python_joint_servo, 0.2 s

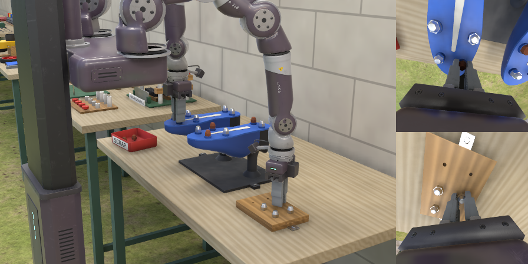R joints 22 68 43 62 2 7 35, 388 -324 37, 0 0 -100, 87 50 1, 16. L joints -29 13 74 88 -8 4 -144, 284 69 191, 1 1 -100, 0 -100 -1, 16. Torso joints 932. Base. Camera -439 -1363 641, 46 84 -30, 87 -49 -1
right.servo_j([0.391, 1.190, 0.742, 1.082, 0.039, 0.125, 0.618])
right.gripper.move(0.016)
left.servo_j([-0.498, 0.233, 1.294, 1.540, -0.139, 0.071, -2.505])
left.gripper.move(0.016)
torso.move(0.932)
base.move(0.000, 0.000, 0.000)

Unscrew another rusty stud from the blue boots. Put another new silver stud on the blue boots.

right.servo_j([0.404, 1.110, 0.799, 1.092, 0.194, 0.141, 0.362])
right.gripper.move(0.012)
left.servo_j([-0.505, 0.232, 1.321, 1.508, -0.197, 0.079, -2.117])
left.gripper.move(0.000)
torso.move(0.936)
